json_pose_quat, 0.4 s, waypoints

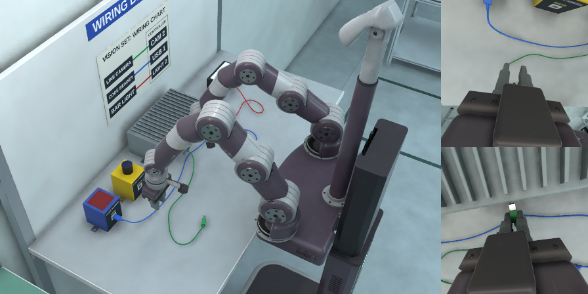R 542 -63 869, 32 0 -95, 0 -100 0, 14. L 443 254 952, 11 -11 -99, -1 -99 10, 23. Base. Camera -241 1128 2312, 33 -62 -71, -87 -49 2
{"right": {"position": [0.542, -0.063, 0.869], "rotation": [0.000, -0.987, 0.002, -0.161], "gripper": 0.014}, "left": {"position": [0.443, 0.254, 0.952], "rotation": [0.053, 0.997, -0.003, 0.055], "gripper": 0.023}, "base": [0.000, 0.000, 0.000]}

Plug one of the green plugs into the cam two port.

{"right": {"position": [0.544, -0.061, 0.868], "rotation": [0.000, -0.987, -0.002, -0.160], "gripper": 0.000}, "left": {"position": [0.444, 0.254, 0.952]}}
